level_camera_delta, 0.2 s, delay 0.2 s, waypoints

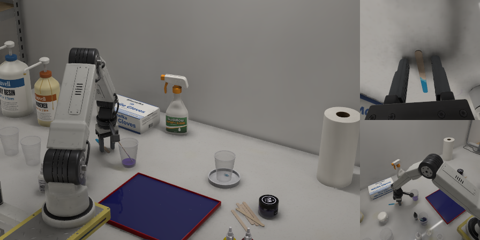R -247 1018 1816, -5 100 9, -86 0 -51, 30. Camera 1035, 0 45 89, 100 -1 0

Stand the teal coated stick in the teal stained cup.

R500507500502500501470
